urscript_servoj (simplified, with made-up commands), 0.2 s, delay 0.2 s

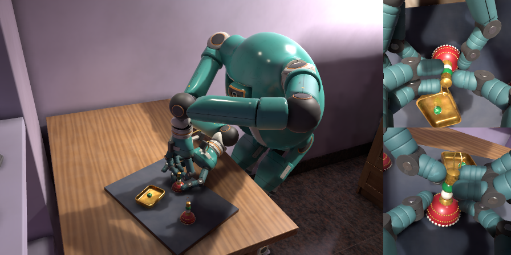R joints 83 -4 -67 79 -21 -81 155, 538 244 37, 91 24 -33, 32 -92 22, 46, tips 0 -25 146, 12 57 146, -12 19 146. L joints 106 73 -77 100 -85 84 147, 535 246 61, 0 0 -100, -11 99 -1, 8, tips 0 13 129, 12 -11 130, -12 -12 131. Torso joints 374. Base. Camera 902 924 663, -44 -75 -49, -87 49 4
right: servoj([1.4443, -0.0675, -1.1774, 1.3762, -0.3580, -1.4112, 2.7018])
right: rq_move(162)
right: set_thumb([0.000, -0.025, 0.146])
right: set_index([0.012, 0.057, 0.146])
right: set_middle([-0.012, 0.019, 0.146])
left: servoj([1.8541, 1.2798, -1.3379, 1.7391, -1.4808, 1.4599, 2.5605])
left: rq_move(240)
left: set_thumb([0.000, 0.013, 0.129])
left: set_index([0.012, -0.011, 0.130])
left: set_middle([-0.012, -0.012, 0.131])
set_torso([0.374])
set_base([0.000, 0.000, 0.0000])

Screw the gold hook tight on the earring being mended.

right: servoj([1.4496, -0.0670, -1.1742, 1.3784, -0.3548, -1.4152, 2.6966])
right: rq_move(192)
right: set_thumb([0.000, -0.020, 0.145])
right: set_index([0.012, 0.058, 0.146])
right: set_middle([-0.012, 0.013, 0.144])
left: servoj([1.8591, 1.2884, -1.3385, 1.7263, -1.4713, 1.4644, 1.6413])
left: rq_move(248)
left: set_thumb([0.000, 0.011, 0.129])
left: set_index([0.012, -0.009, 0.129])
left: set_middle([-0.012, -0.009, 0.130])
set_torso([0.372])
